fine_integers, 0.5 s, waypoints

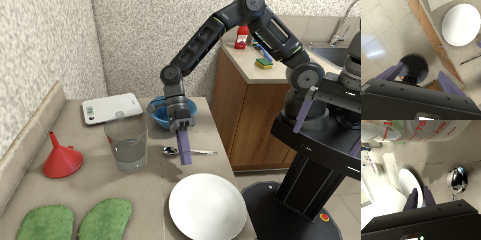R 540 -348 47, 44 61 -66, -39 -53 -75, 20. L 386 -66 203, 0 0 -100, 0 -100 0, 110. Camera 914 -93 537, -64 -48 -60, -63 78 4
53979,-34819,4736,-21995,7182,-3220,1976,38614,-6604,20328,-31399,-5,27,11000

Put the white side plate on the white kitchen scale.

53756,-32397,4235,-21258,6265,-3176,1976,38617,-6622,20325,-31410,-6,8,11000
